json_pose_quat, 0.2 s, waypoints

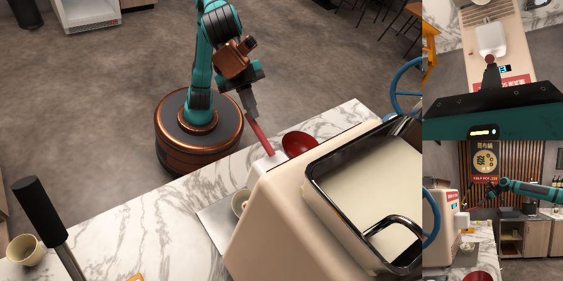R 729 275 398, 57 56 -60, -70 71 0, 0. Camera 1220 239 871, -62 -7 -78, -24 97 10
{"arm": {"position": [0.729, 0.275, 0.398], "rotation": [0.412, -0.341, 0.827, 0.170], "gripper": 0.000}}

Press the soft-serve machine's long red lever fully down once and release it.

{"arm": {"position": [0.731, 0.277, 0.406], "rotation": [0.401, -0.343, 0.833, 0.166]}}
